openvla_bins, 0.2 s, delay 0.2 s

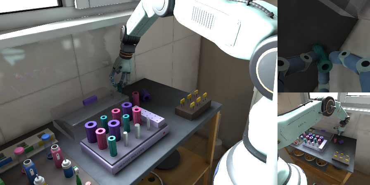R -94 -37 1071, -22 83 51, -70 -50 52, 20, tips 0 -18 146, 15 9 146, -15 9 146. Base. Camera 1272, -5 -89 -46

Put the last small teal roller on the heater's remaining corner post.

128 125 126 128 128 128 2 128 128 128 129 129 129 128 128 128 128 128 128
